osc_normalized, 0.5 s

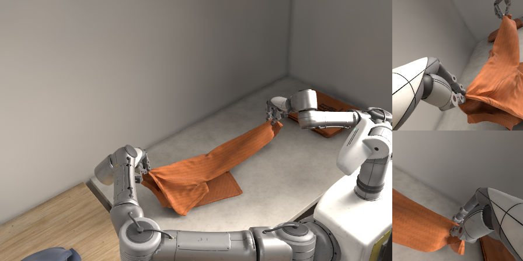R 635 -242 226, 27 1 -96, 96 -10 26, 0, tips 17 40 135, 25 55 136, 8 57 136, -11 52 131. L 731 313 228, 21 -31 -93, -51 77 -37, 0, tips 17 -43 135, 26 -55 136, 7 -51 135, -11 -51 131. Base. Camera -292 746 1195, 67 -44 -60, -60 -80 -8

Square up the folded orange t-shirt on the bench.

[-0.012, -0.144, 0.434, -0.015, -0.120, 0.121, 1.00, 0.000, 0.000, 0.000, 0.000, 0.000, 0.000, 0.000, 0.000, 0.000, 0.000, 0.000, 0.000, -0.240, -0.054, 0.426, -0.065, -0.041, 0.007, 1.00, 0.000, 0.000, 0.000, 0.000, 0.000, 0.000, 0.000, 0.000, 0.000, 0.000, 0.000, 0.000, 0.000, 0.000, 0.000]
